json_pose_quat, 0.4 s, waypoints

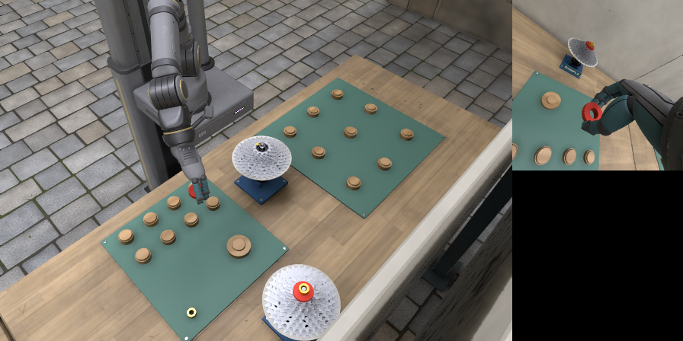R 458 -266 203, 0 -1 -100, 92 -40 1, 33, tips 13 15 105, 20 60 106, 6 61 105. Base. Camera 915 -550 892, -45 46 -77, 70 71 1
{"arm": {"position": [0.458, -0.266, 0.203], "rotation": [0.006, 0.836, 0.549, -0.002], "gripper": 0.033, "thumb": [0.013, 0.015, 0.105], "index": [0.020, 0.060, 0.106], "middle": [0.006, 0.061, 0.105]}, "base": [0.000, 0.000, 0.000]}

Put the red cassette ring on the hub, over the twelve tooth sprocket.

{"arm": {"position": [0.440, -0.125, 0.232], "rotation": [0.002, 0.667, 0.745, 0.001], "gripper": 0.019, "thumb": [0.014, 0.030, 0.102], "index": [0.019, 0.052, 0.104], "middle": [0.006, 0.053, 0.103]}}
